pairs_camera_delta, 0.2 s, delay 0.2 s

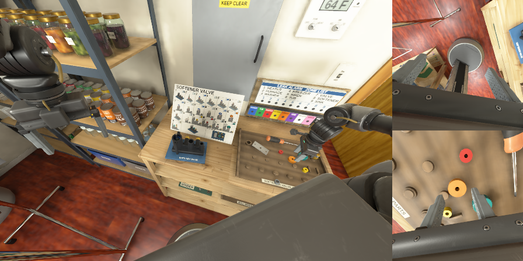R 540 132 699, 0 66 75, 42 -68 60, 50. L -316 26 353, -7 76 65, 82 -33 47, 110. Head -20 48. Camera 1512, 0 -67 -74

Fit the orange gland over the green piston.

R: position x=+0 y=+9 z=+10 rotation rx=+0.0 ry=+10.4 rz=+11.6 | L: position x=+0 y=+0 z=+0
